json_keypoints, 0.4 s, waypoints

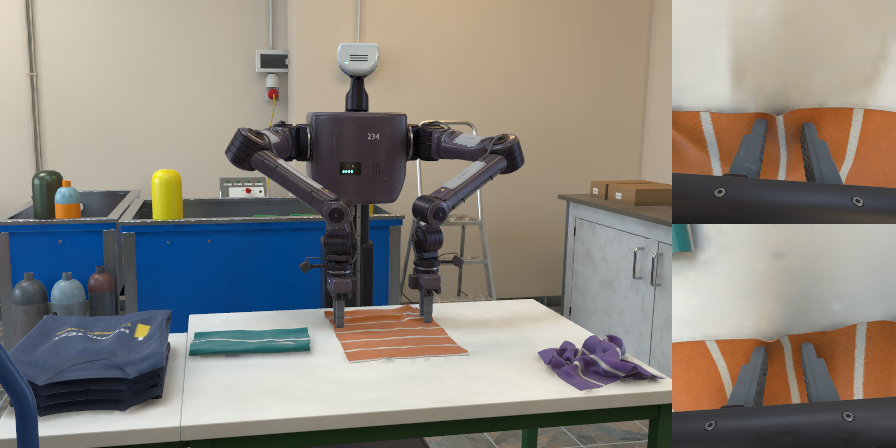R 438 -114 814, 0 0 -100, -100 1 0, 29. L 430 119 814, 1 0 -100, 100 -1 1, 30. Base. Camera 2183 -396 1349, -98 15 -16, 15 99 0
{"right": {"points": [437.1, -114.0, 933.5, 462.3, -114.5, 813.7, 413.1, -114.2, 813.4]}, "left": {"points": [428.8, 119.1, 933.5, 454.5, 119.1, 813.7, 404.8, 119.4, 813.4]}, "base": [0.0, 0.0, 0.000]}

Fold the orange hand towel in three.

{"right": {"points": [441.8, -114.9, 929.9, 462.1, -114.5, 810.1, 423.4, -114.3, 809.8]}, "left": {"points": [433.9, 119.6, 930.0, 454.3, 119.7, 810.1, 415.4, 119.9, 809.8]}}
